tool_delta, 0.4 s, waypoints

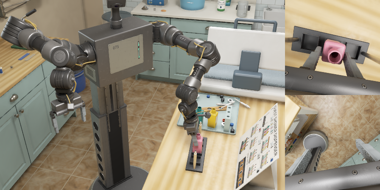R -314 823 1102, 0 100 0, -80 0 -60, 110. L 249 1134 1359, 25 97 -7, -25 0 -97, 54. Base. Camera 1230, -1 53 85, 100 3 0

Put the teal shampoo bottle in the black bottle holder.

R500500500 L477481466499498502507 B500500500
